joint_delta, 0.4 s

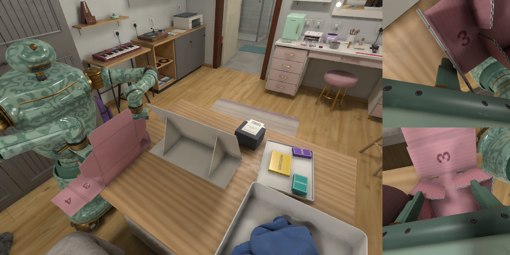R joints 119 28 -99 104 -110 102 -51, 496 -90 86, -1 1 -100, -100 -8 1, 90. L joints 100 55 -82 122 128 -112 63, 455 218 54, 0 -6 -100, -66 -75 4, 0. Torso joints 195. Base. Camera 1172 -288 727, -47 63 -62, 81 58 -2

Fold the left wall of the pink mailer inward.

R490497493490503500493501 L548458474482543454551501
